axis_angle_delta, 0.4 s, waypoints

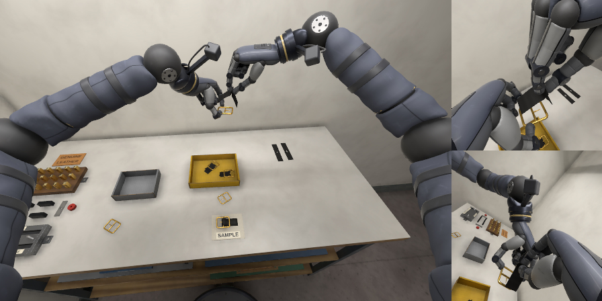R 582 -20 395, 5 43 -90, 10 90 43, 0, tips 16 40 123, 16 54 124, 7 45 63, -10 43 56, -22 42 51. L 589 12 317, -8 -46 -89, -99 14 2, 21, tips 17 -21 107, 17 -70 108, 6 -44 66, -10 -42 59, -21 -41 53. Base. Head 0 46. Camera 131 0 621, 69 0 -72, 0 -100 0

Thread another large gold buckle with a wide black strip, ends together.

right position: 0.1 0.0 -0.1; rotation: 0.02 0.36 -0.93 0.2; thumb: 0.1 0.7 -0.2; index: 0.1 -0.7 -0.2; middle: 0.0 0.0 0.0; ring: 0.0 0.0 0.0; little: 0.0 0.0 0.0
left position: 0.0 0.0 0.0; rotation: -0.55 0.19 -0.81 0.2; gripper: 1.7; thumb: 0.0 -0.2 -0.1; index: 0.0 0.4 -0.1; middle: 0.0 0.0 0.0; ring: 0.0 0.0 0.0; little: 0.1 0.0 -0.1
base: 0.0 0.0 0.0
